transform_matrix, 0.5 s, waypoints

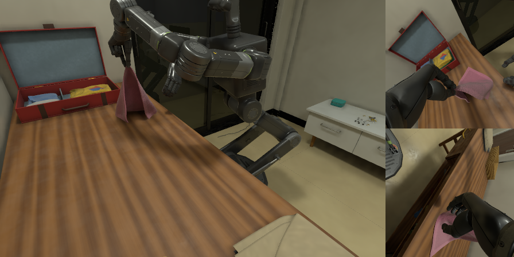R 383 -35 97, 53 -24 -81, -2 96 -29, 36, tips 15 21 124, 21 73 125, 4 72 125, -12 73 122, -27 75 109. L 559 23 263, -1 5 -100, -31 95 5, 0, tips 14 -37 126, 23 -49 125, 7 -53 127, -10 -43 56, -22 -42 51. Base. Camera 577 960 471, -27 -82 -51, -95 31 0
right matrix: -0.848 -0.020 0.529 0.383 -0.171 0.956 -0.237 -0.035 -0.501 -0.292 -0.815 0.097; gripper: 0.036; thumb: 0.015 0.021 0.124; index: 0.021 0.073 0.125; middle: 0.004 0.072 0.125; ring: -0.012 0.073 0.122; little: -0.027 0.075 0.109
left matrix: -0.950 -0.313 -0.012 0.559 -0.313 0.949 0.046 0.023 -0.003 0.047 -0.999 0.263; gripper: 0.000; thumb: 0.014 -0.037 0.126; index: 0.023 -0.049 0.125; middle: 0.007 -0.053 0.127; ring: -0.010 -0.043 0.056; little: -0.022 -0.042 0.051
base: 0.000 0.000 0.000

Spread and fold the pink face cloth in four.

right matrix: -0.848 -0.020 0.529 0.385 -0.171 0.956 -0.237 -0.036 -0.501 -0.292 -0.815 0.099; gripper: 0.037; ring: -0.013 0.073 0.122; little: -0.028 0.075 0.110
left matrix: -0.950 -0.313 -0.012 0.561 -0.313 0.949 0.046 0.026 -0.003 0.048 -0.999 0.277; thumb: 0.016 -0.056 0.120; index: 0.022 -0.044 0.123; middle: 0.006 -0.045 0.122; ring: -0.010 -0.044 0.056
